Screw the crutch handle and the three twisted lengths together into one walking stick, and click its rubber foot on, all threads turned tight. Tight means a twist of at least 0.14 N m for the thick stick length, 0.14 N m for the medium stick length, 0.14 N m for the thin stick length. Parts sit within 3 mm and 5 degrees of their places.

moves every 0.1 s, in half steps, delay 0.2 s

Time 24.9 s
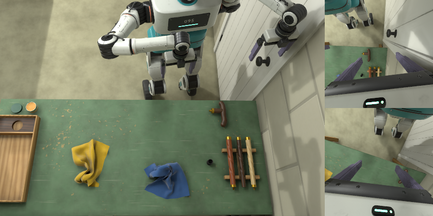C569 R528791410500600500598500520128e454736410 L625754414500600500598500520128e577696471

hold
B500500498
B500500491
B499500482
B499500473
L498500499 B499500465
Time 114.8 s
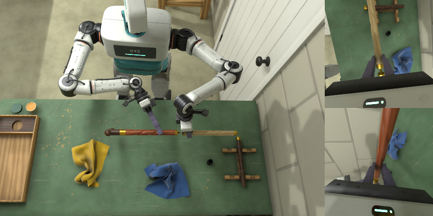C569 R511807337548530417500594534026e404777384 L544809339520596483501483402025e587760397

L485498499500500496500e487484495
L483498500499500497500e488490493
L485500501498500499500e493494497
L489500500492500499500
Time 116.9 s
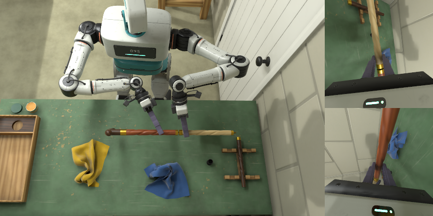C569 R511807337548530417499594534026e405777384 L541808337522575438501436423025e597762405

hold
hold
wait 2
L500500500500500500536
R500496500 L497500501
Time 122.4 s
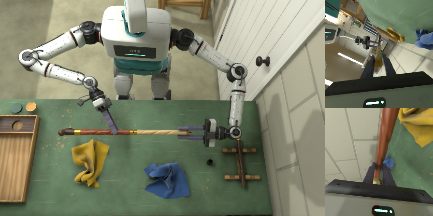C569 R458807337548530417500594534026e355777416 L530806339400501499501553415031e604791413

L500500500393502500500
L500498500391502499500
L499500502391500499500
L501500503393500500500
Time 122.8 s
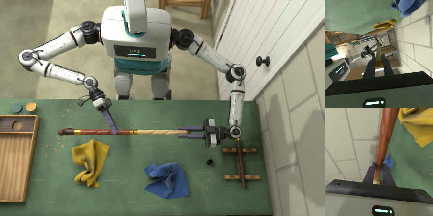C569 R458807336547530417500594534026e355777415 L530806339400501499500476403023e604795413

L502500501393502500500e496510499
L500500500391502499500
L500500500391502499500
L500500500393502500500
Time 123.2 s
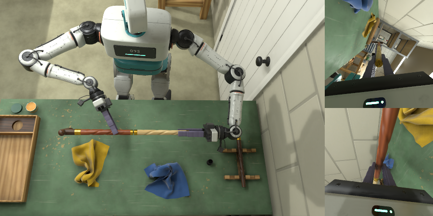C569 R458807336547530417500594534026e355777415 L530806339400501499500412452023e603798414

L502500501393502500500
L501500503393502500500
L501500503391502499500e497512503
L501500503391502499500
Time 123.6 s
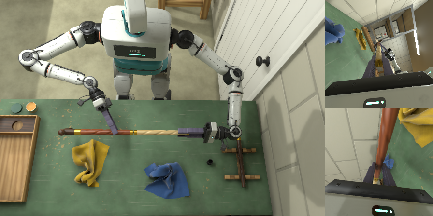C569 R458807336547530417500594534026e355777415 L530806339400501499499405532023e602801414

L500498500393502500500
L500500500393502500500
L502500501391502499500
L502500501391502499500e494514500
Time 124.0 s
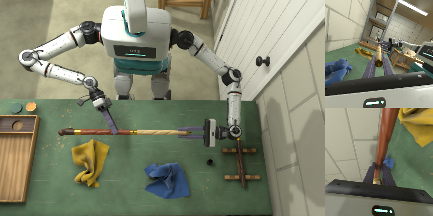C569 R458807337548530417500594534026e355777415 L530806339400501499499450587023e601805415

L502500501393502500500
L502498501393502500500
L501498503391500499500
L501500503399500500514
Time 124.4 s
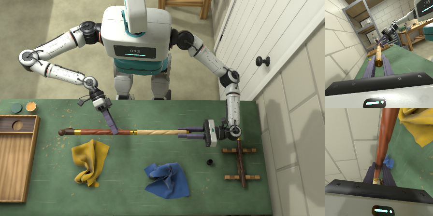C569 R458807336548530417500594534026e355777415 L530806339400501499500539592023e600809414

L500500500438502500500
L501498498478502500500
L502498501
hold
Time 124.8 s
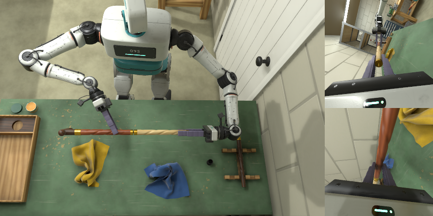C569 R458807337548530418500594534026e355777416 L530806339400501499500587549023e598813414

L499500502500500500500
hold
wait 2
L500500500542500501500
L500500500585500500500e512478502
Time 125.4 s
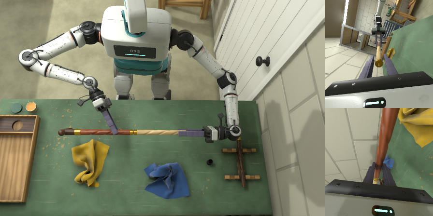C569 R458807336548530417500594534026e355777416 L530806339400501499500589546037e597813414

L500500500601500500500
L502498501601498500500
L500500500601498500500
L499500502601500500500
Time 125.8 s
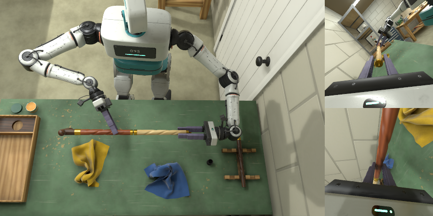C569 R458807337548530417500594534026e355777416 L530806339400501500500547588037e599809414

L500500500602500502500
L502500501602498502500
L502500501601498500500
L500498500601500500500
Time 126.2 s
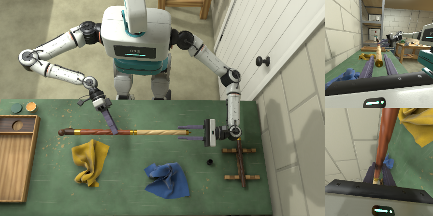C569 R458807336548530417500594534026e355777416 L530806339400500500499471596037e601806414

L500498500601500500500e505478498
L500500500601500500500
L499500502600498502500
L499500502600498502500
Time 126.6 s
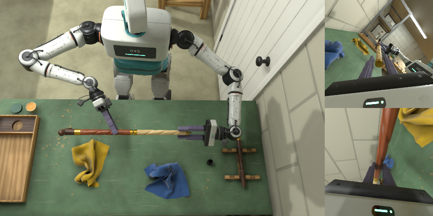C569 R458807336548530417500594534026e355777416 L530806339400501500499418557037e602802414

L500500500601500500500
L501498498601500500500
L500500500601500500500
L501500503601500500500
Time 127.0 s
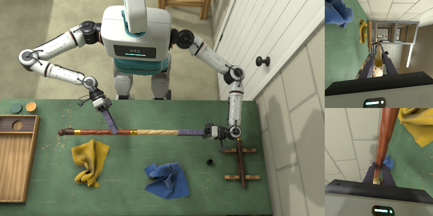C569 R458807336548530417500594534026e355777416 L530806339400501500500403474037e603799414

L502500501601498500500e505480498
L500500500601498500500
L500498500601500500500
L499500502602500502500
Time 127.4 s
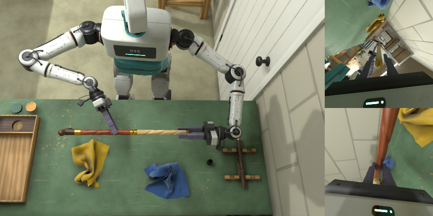C569 R458807336548530417500594534026e355777416 L531806339400501499500441419037e604796414

L499500502602500502500
L500500500601500500500
L500498500601500500500
L500500500601500500500
